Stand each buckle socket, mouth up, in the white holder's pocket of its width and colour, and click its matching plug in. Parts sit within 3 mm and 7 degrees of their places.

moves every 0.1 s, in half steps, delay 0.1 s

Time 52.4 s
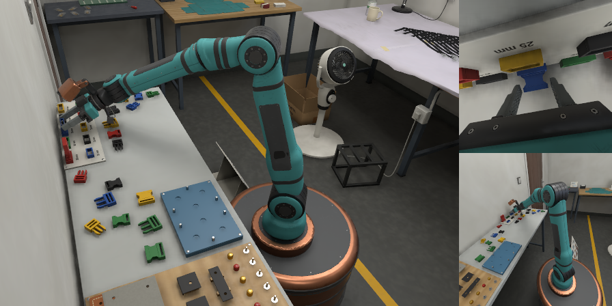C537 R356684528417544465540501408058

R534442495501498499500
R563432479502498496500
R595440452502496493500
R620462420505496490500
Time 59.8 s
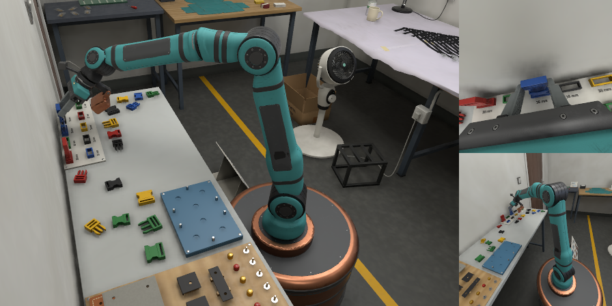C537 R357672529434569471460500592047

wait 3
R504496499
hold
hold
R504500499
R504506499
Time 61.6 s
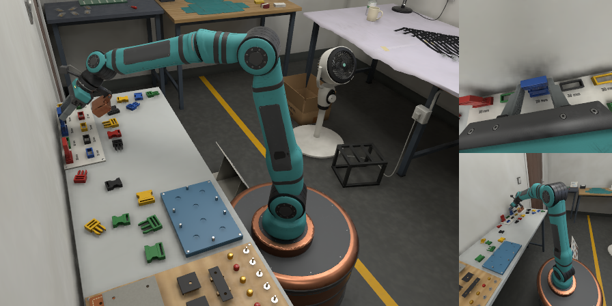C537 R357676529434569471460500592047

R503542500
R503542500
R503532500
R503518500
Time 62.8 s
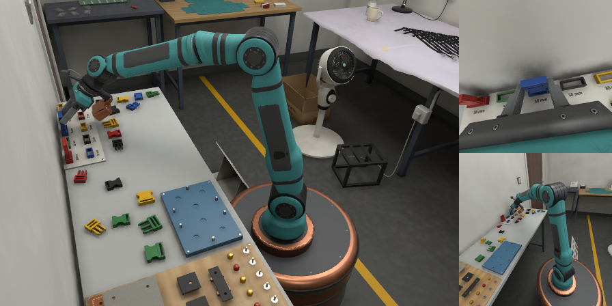C537 R357679529434569471460499592047

R503502500
R503508500
hold
R503506500499500499515
hold
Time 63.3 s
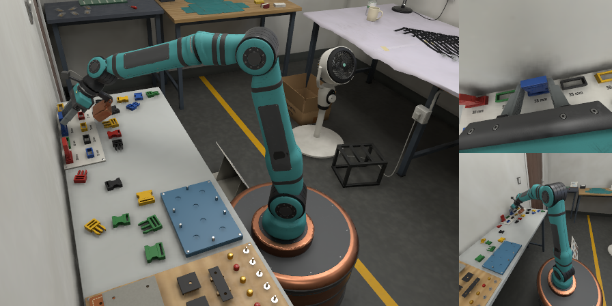C537 R357681529434569471460500592047

hold
hold
R504494502
R514486506500492500500
R528476518500480500500
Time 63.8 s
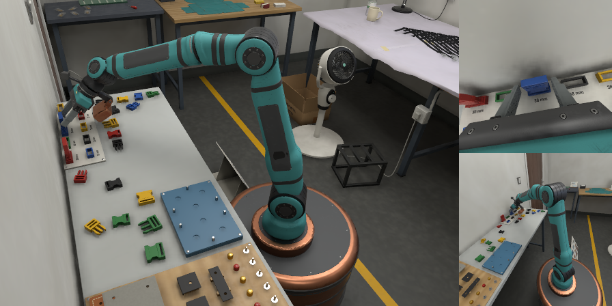C537 R357681529434570471460500591062

R548478537500456500500
R569484556500432500500
R583494570501408499500
R588500579504394499500
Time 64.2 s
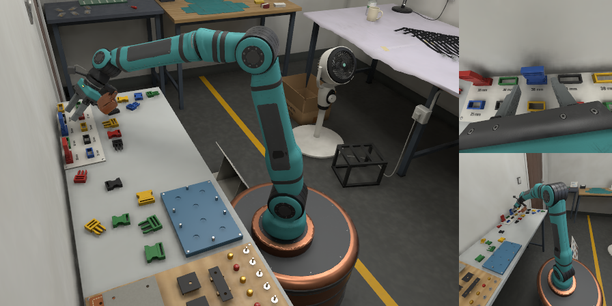C537 R364679534444570456439500579062

R589504583507384496500
R585508585511380495500
R578510586514378495500
R574514587519378496500
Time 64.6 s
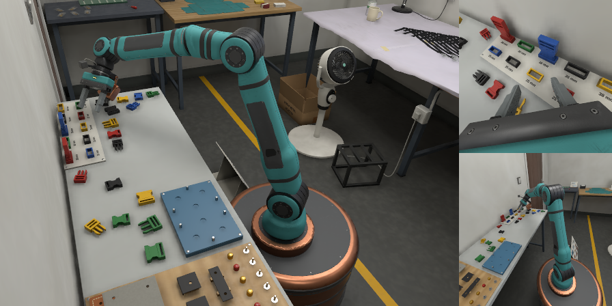C537 R377680547479574436405499530062

R565516587521380499500
R555520585525386504500
R540522583528400507500
R526526577528420509500
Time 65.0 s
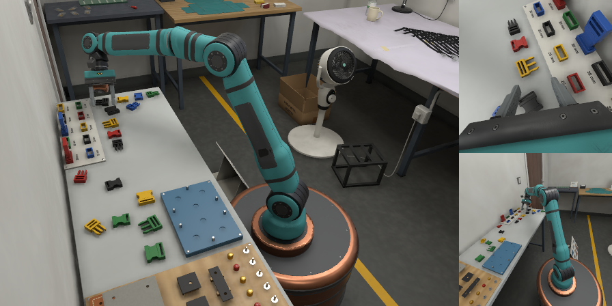C537 R386683561518581444405498468062

R512528565527448511500
R500528550521472511500
R496520531515488508500
hold
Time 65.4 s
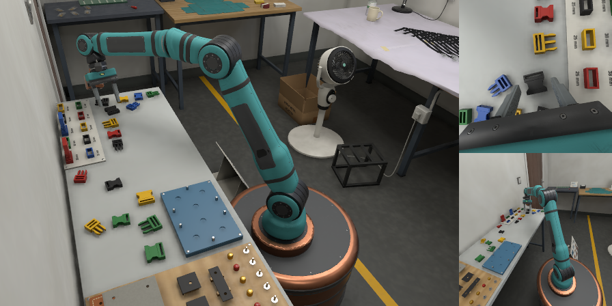C537 R388688570526589462419499442062

hold
hold
hold
R501516501
R500530503
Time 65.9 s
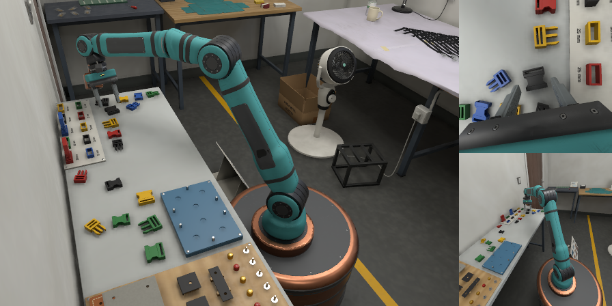C537 R388689572526590465419500441062

R500534503
R501524501
hold
R503502500500498500460
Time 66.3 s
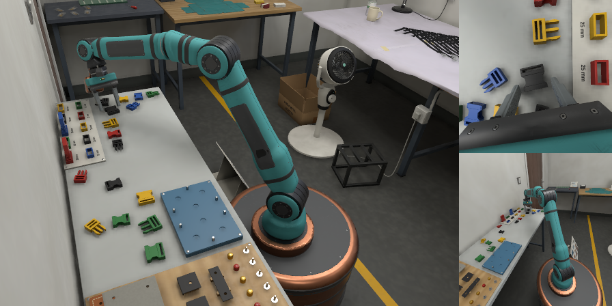C537 R387694572526590465419500441062

R501498501500498500460
R501498501500500500460
R503498500500500500490
R503494500501500501490
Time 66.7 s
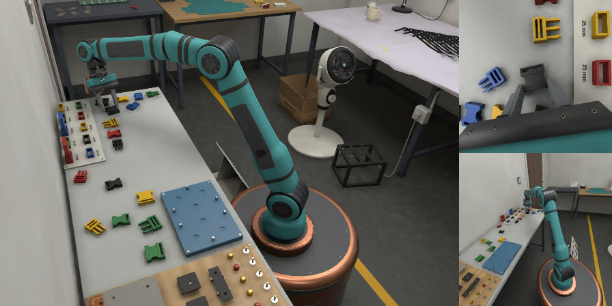C537 R387694572526590465420500441046

R504480499505492506490
R503460497512482510500
R502446493528464521500
R496440487541446532500
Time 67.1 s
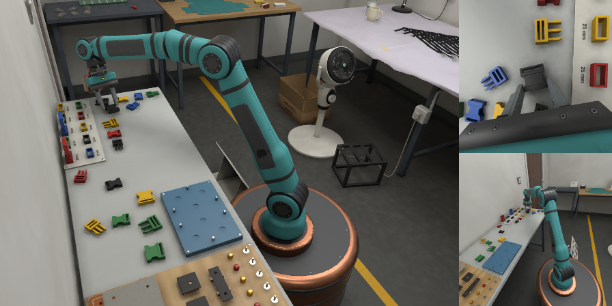C537 R387691572525592469423500437046

R484444480551430545500
R471448472555420558500
R456458468550416568500
R443462460543414575500
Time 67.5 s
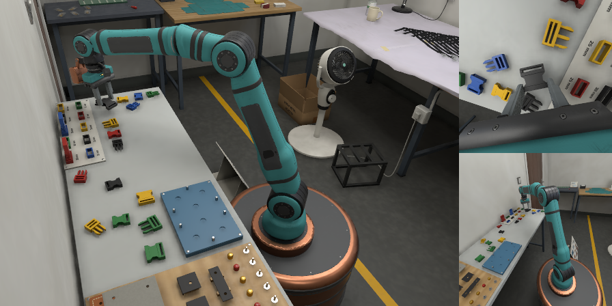C537 R384683569507600500450504413046

R431470455534416580500
R421474451524418581500
R415480448516424578500
R414482449506432574500
